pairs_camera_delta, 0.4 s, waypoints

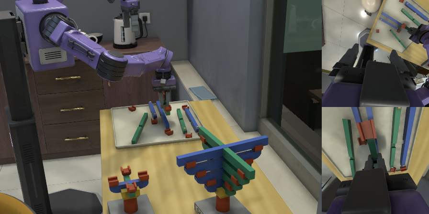R 16 -11 1750, 4 92 39, 98 -10 14, 14. L -137 -363 1836, 4 92 39, 41 34 -85, 94. Base. Camera 772, -4 -92 -39

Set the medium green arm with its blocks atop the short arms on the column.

R: position x=-30 y=+30 z=-164 rotation rx=-0.4 ry=-1.2 rz=-0.4 grip=-14 | L: position x=+0 y=+0 z=+0
